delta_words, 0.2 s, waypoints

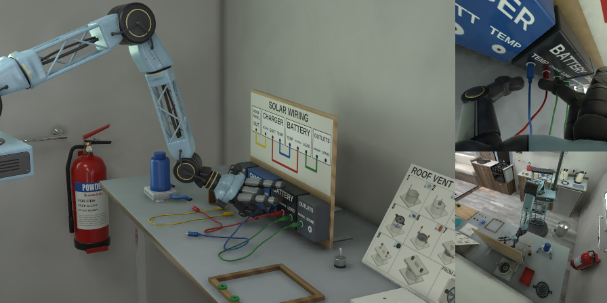R 119 722 2055, 87 49 -6, 32 -64 -69, 24, tips 0 -25 158, 30 123 159, 0 23 160, -30 124 157. Camera 780, 0 25 97, 100 0 0

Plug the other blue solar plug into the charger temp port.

R right 0 open 1t500499500i500502498m500500500r500501500
